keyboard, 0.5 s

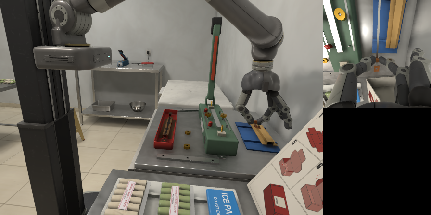R 335 250 651, 9 99 6, 98 -7 -18, 4, tips 0 -15 174, 30 103 173, 0 13 177, -30 95 176. Base. Camera 366, 1 32 95, 100 -3 0

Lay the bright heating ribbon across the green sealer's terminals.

> a106 r8 w14 q4 l1 x4
